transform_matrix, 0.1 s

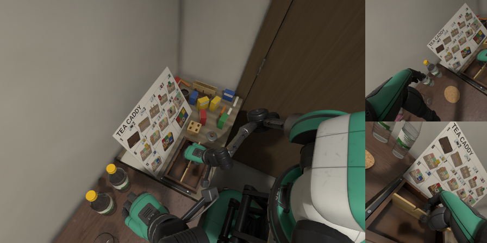R 425 -74 58, 6 -14 -99, 100 -7 7, 1, tips 16 39 124, 24 54 126, 6 55 125, -10 43 56, -22 42 51. L 429 205 311, 0 0 -100, -96 27 0, 96, tips 15 12 123, 21 -106 124, 4 -106 125, -13 -107 122, -28 -104 102. Base. Camera 346 254 848, 21 -53 -82, -90 -42 4
right matrix: 0.077 0.995 0.062 0.425 0.988 -0.067 -0.140 -0.074 -0.135 0.072 -0.988 0.058; gripper: 0.001; thumb: 0.016 0.039 0.124; index: 0.024 0.054 0.126; middle: 0.006 0.055 0.125; ring: -0.010 0.043 0.056; little: -0.022 0.042 0.051
left matrix: -0.271 -0.963 0.002 0.429 -0.963 0.271 0.004 0.205 -0.004 -0.001 -1.000 0.311; gripper: 0.096; thumb: 0.015 0.012 0.123; index: 0.021 -0.106 0.124; middle: 0.004 -0.106 0.125; ring: -0.013 -0.107 0.122; little: -0.028 -0.104 0.102
base: 0.000 0.000 0.000

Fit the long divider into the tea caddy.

right matrix: 0.076 0.995 0.060 0.424 0.988 -0.067 -0.140 -0.074 -0.135 0.070 -0.988 0.051; gripper: 0.000; thumb: 0.016 0.049 0.121; index: 0.022 0.049 0.124; middle: 0.006 0.051 0.123; little: -0.022 0.042 0.050
